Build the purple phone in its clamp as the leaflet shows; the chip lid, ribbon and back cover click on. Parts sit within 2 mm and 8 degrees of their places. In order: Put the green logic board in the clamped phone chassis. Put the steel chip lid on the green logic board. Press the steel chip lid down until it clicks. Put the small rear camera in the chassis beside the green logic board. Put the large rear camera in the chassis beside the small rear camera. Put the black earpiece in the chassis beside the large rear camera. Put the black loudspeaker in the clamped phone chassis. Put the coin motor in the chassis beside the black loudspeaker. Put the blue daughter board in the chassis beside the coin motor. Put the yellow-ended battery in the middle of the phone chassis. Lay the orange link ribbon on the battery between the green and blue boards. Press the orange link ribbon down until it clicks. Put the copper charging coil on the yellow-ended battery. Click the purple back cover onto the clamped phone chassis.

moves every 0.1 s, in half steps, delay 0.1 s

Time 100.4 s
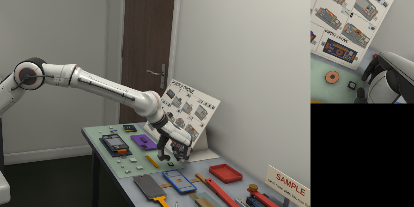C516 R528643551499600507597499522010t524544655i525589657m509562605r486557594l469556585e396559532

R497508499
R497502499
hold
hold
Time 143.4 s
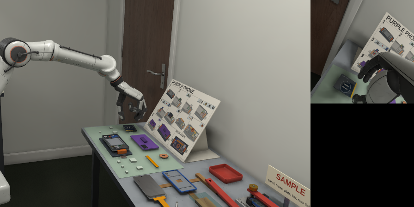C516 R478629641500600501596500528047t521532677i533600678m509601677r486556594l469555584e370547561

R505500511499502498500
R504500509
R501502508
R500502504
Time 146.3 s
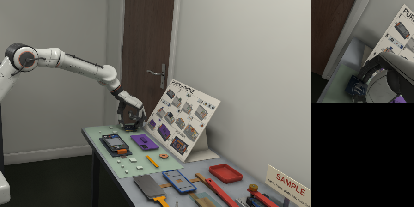C516 R479642649500600500596500527048t521532677i534601679m509601678r486556594l469555584e374552568

Rt500506499i499495499m500497499r500501499l501501499
Rt500507499i499495499r500501496l501501497
R497498499i499495499m500496499r500500496l501501496
R497498499t501505499r500500496l501500496
R499498498t501504499i500496499m500497499r500500496l500501497
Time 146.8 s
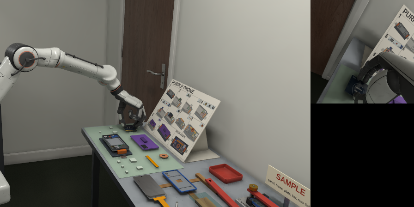C516 R479641649500600500596500527038t521538676i533596678m509598677r486557590l470556581e374552568

R499496498t501505499m500497499r500501496l500501497
R499492498i500497499m500496499r500501496l500501497
R499486498t500506499r500501496l501501497
R499482498r500501496l500501497
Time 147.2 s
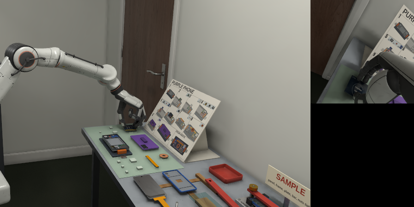C516 R478641649500600500596500527037t522538676i534595677m509598677r486558585l470557577e374552568

R499482498l500501497
R499482498t501506499r499501497
R499482498r499502498l500501498
hold
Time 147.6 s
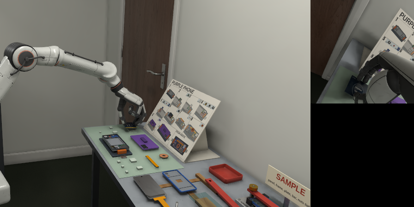C516 R478637649500600500596500527037t521538676i534594677m509598678r486559581l469559573e373552567

hold
Rr500502499
hold
R499496498
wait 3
R496490480500498500500
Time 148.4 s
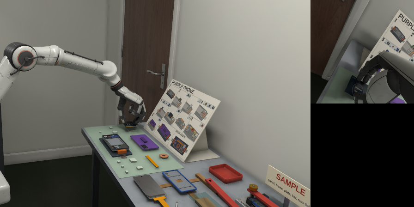C516 R479637649500600500596500527037t521538676i534594677m509598678r486561579l469559572e373551567

R489482461500496500500
R484476435502494499500
R480480415501494502500
R475484398501492502500
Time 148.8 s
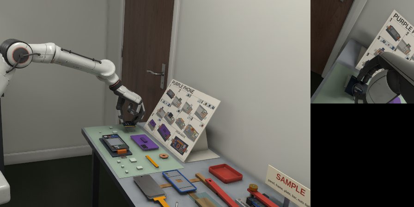C516 R477634641501600500596499530037t521538676i534594677m509598678r486561579l469559572e369547561

R472486386501492502500
R470490382500492500500
R472496388500492500500
R475504398499492503500
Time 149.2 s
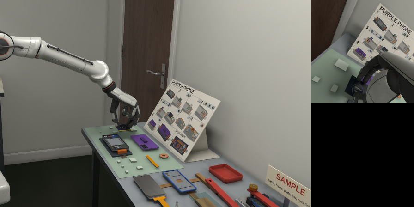C516 R472631621501600502594499534037t521538676i534594677m509598678r486561579l469559572e358538547

R479508413499492503500
R482514429499494503500
R487516445
R491518465498498501500
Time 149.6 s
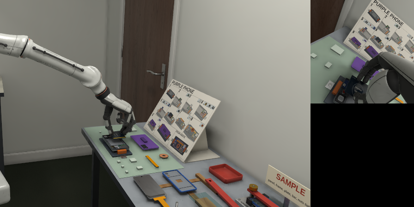C516 R466633599500600502591499541037t521538676i534594677m509598678r486561579l469559572e350535538

R494516481
R496510491
hold
hold
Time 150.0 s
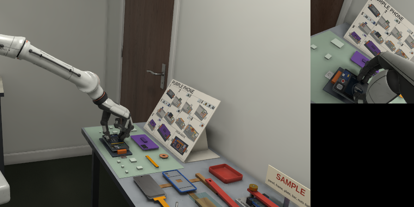C516 R465637594500600502591499541037t521538676i534594677m509598678r486561579l469559572e349535537

hold
hold
R500500500
R500502500
hold
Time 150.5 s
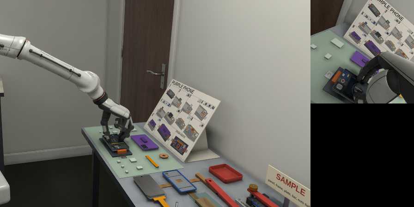C516 R465637593500600501591499541037t521538676i534594677m509598678r486561579l469559572e349535537

R497502499
hold
hold
hold
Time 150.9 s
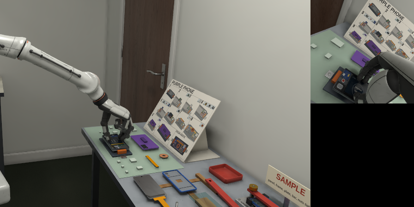C516 R465638594500600501591499541037t521538676i534594677m509598678r486561579l469559572e349535537

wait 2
Rt501505499r500499501l501499501
Rt501501500i500502501m500499500r500499502l501499502
Rt500496500i500505501m500502500r500499507l501498507
Rt500494501i500506501r500498508l501497511
Rm500503500
Ri500503500r500499503
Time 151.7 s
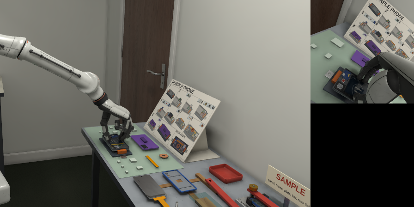C516 R465638594500600501591499541041t521536676i533598678m509599677r486559586l470557579e349535537

R499498498t500496500i500503500r500500503l500500502
R499492498i500504500
R502488495t500495500r500500503
R505484487i501502500r500499502
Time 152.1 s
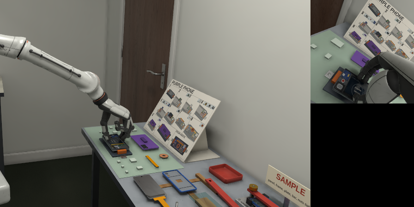C516 R465637593500600501591499541045t521534676i533600678m509601678r486558591l469556585e349535537

R508486479t500500501i500499500r500499502
R508488474t500501500
R508492479t500502500
hold
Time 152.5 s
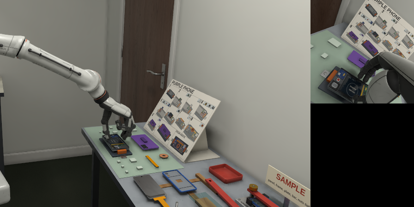C516 R466634590500600501591499541049t521531677i534601678m509601678r486557593l469556585e348535536

hold
hold
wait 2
Rt500499500i500502501m500499500
Rt500489502i498514503m498488495
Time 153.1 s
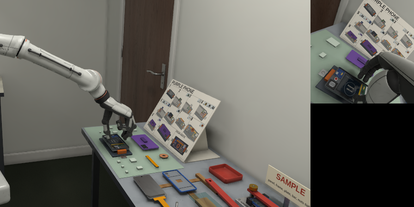C516 R467634589500600501591499541047t521532677i533601678m509601678r486557593l469556585e348535536

Rt500472502i495531502m498466467
Rt500460500i491537499m499466446
Rt500465497i492530496m503481446
Ri493515496m501497468
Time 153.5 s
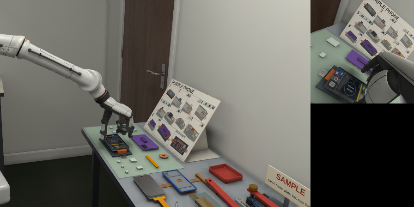C516 R467634589500600501591499541084t521497678i526639680m508564631r486557593l469556585e348535536

Ri497506498m500499485
Rm500498492
hold
R501498497t500509501i499496501
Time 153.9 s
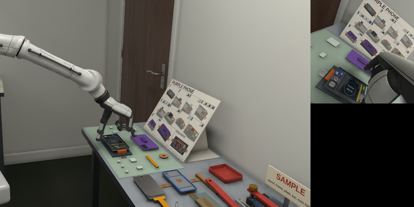C516 R467634589500600501591499541099t521485675i522648676m508562608r486557593l469556585e348535536

R504496494t500515502i499491502
R508492488t500516501i500487501
R512492484t500512500i500486500
R516492482t500511500i500489500
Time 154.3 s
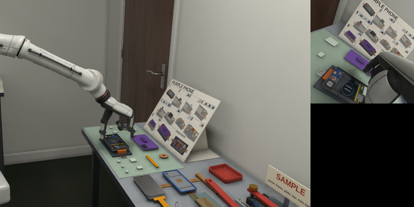C516 R469633587500600501591499541076t521501677i521635678m509562605r486557593l469556585e349535536

R518492481t500512500i500489500
R521492478500502500500t500513500i500487500
R524494474503502501500t500510499i500488500
R527496471t500508495i500488493
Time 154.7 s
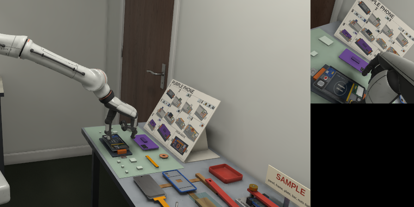C516 R473632583500600502591500541052t521517677i521619678m509562605r486557593l469556585e351535536

R531496467t500508489i500488485
R533496466t501509484i502488480
R533498466502502499500t500504491i502490487
R534500463t501504490i502490494
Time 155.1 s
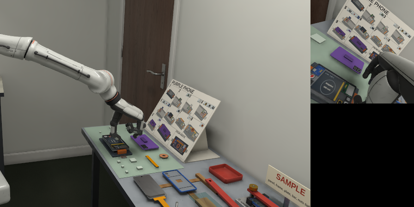C516 R480631576499600503591500541031t522529663i523601659m509562605r486557593l469556585e356536536

R536500462t502508493i501490499
R534502463500502500500t502512494i501489499
R534500463i501495500
R534500463502502499500t501506500i501496500
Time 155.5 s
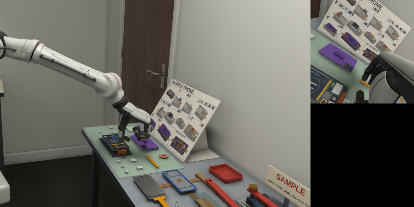C516 R488632568499600503592500540015t524539655i525589657m509561605r486557593l469556585e362538535

R535502465t500506500
R536504462t500498500i500497499
R534504463500502500500t501507496i502489495m500501497r500500498l501500497
R531504467t500502500i500499500m500501501r500500501l501500500
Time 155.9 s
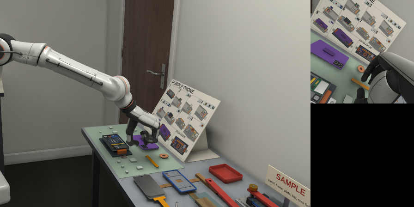C516 R495632561499600504592500539009t524543655i525587657m509561605r486557593l469556585e369541533

R531504467502502499500t500501500i499500500m500500501r500500501
R530506469t500501502i499505502m500500502
R528506468
R525506472
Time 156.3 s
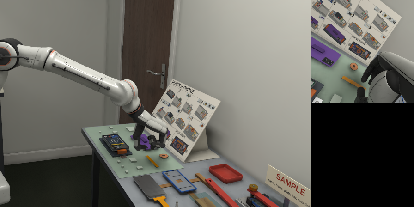C516 R503634553498600505592500538006t525546654i526585656m509562605r486557594l470556585e376544532

R524506474
R523508477500502500500
R520508480
R518508481502500499500
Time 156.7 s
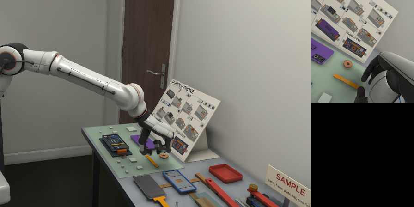C516 R509636548498600505593500537005t525547655i526586656m509562605r486557594l470556585e381547530

R514506483
R512506484
R510508487
R509508490
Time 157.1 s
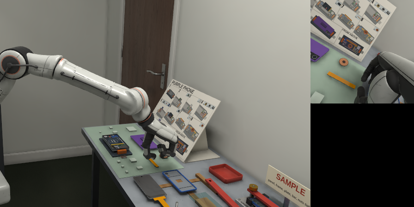C516 R513638544498600506593500538005t525547655i526586656m509562605r486557594l470556585e385550528

R506508493500502500500
R504506494
R502506495
R501506497
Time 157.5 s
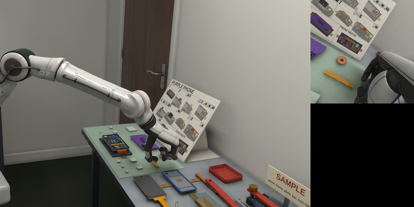C516 R514640543497600506593500537005t525547655i526586656m509562605r486557594l470556585e387552528

R499508498
R497512499
R497514499
R498510501
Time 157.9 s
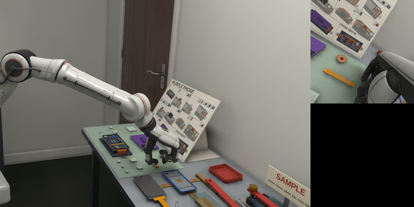C516 R514643542497600506593500537005t525547655i526586656m509562605r486557594l470556585e388552527

hold
hold
R496498500
hold
hold
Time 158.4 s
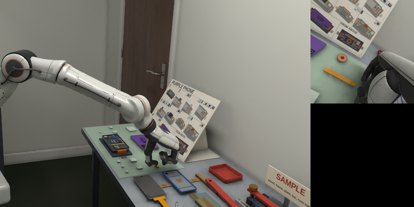C516 R514644542498600506593500537005t525547655i526586656m509562605r486557594l470556585e388552527

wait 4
R498496501
hold
hold
hold
R490504513
R485512526
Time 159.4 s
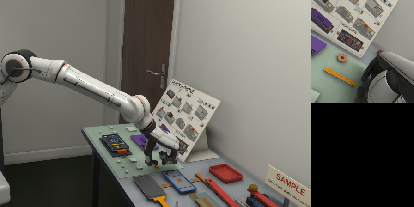C516 R514644542498600506593500537005t525547655i526586656m509562605r486557594l470556585e388552527

R489518525
R494516511
R495510504
hold
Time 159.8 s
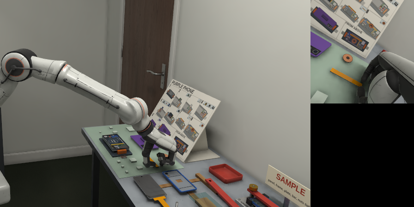C516 R512648547498600506593500537005t525547655i526586656m509562605r486557594l470556585e387552529

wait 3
Rt500506500i500496501
hold
Ri500495500
Rt500503500i501494500
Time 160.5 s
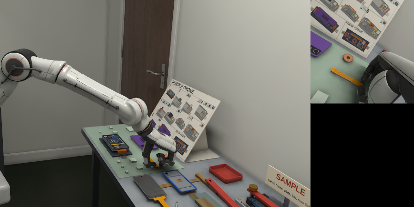C516 R512648547498600506593500537000t525552655i526583657m509562605r486557594l470556585e387552529

Rt500503500i501494500
Rt500499499i500499499
Rt500501498i500498498m500500499r500500499l500500499
Rt500504497i500496497m500500496r500500496l500500497
